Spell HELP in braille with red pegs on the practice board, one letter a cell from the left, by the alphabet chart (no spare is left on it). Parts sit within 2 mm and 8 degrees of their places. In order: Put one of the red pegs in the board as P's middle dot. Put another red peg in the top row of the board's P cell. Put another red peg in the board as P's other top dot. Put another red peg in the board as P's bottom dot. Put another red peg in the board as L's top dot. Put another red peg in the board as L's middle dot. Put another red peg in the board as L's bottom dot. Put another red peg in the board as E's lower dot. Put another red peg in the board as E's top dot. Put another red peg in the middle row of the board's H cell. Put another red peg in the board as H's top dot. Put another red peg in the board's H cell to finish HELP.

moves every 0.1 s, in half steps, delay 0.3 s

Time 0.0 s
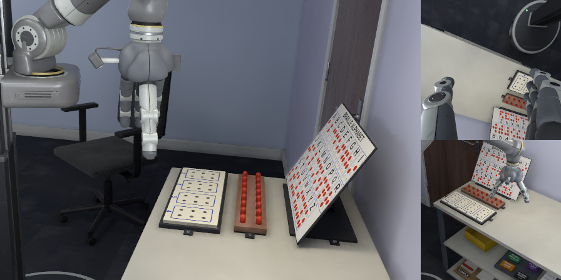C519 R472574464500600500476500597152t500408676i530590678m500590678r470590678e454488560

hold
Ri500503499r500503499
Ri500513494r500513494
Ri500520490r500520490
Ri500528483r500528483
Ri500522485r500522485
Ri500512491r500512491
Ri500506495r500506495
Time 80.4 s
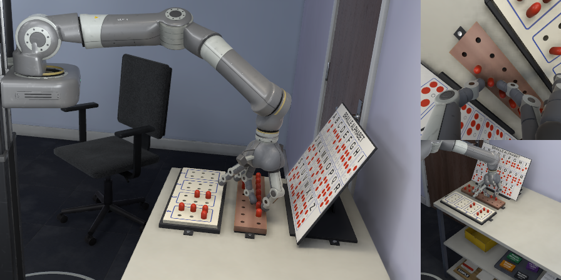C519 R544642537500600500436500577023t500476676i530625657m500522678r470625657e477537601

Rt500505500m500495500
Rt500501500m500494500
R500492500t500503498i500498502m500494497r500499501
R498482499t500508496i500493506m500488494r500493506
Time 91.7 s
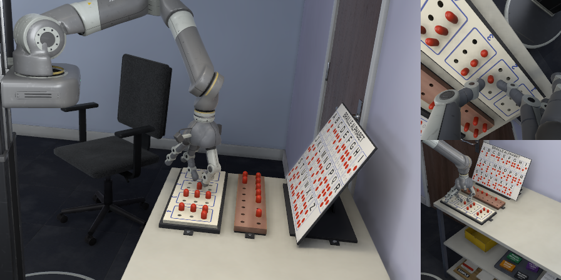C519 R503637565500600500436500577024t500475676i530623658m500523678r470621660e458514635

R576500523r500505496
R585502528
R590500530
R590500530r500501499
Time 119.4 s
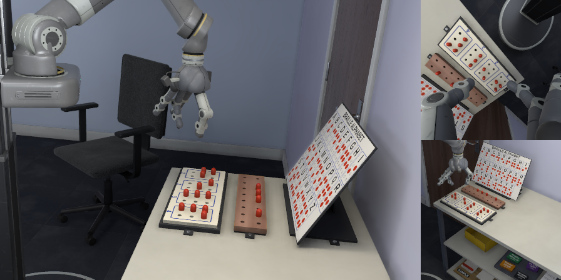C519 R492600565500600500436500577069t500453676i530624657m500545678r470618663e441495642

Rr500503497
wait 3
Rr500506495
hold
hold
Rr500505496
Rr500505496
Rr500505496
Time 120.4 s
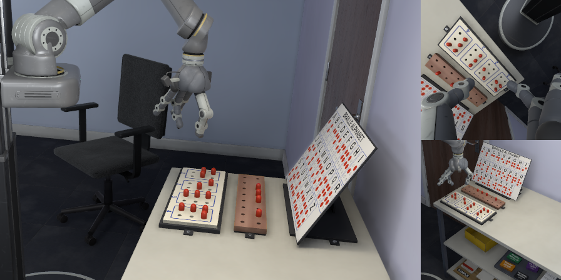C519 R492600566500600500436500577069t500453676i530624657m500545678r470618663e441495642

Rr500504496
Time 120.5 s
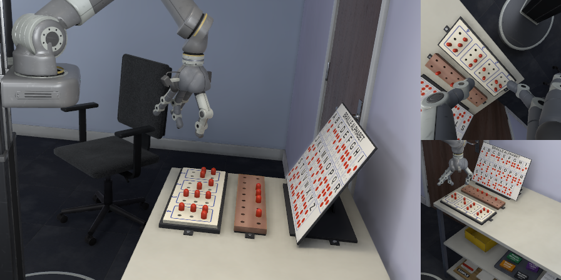C519 R492600566500600500436500577069t500453676i530624657m500545678r470619662e441495642

done
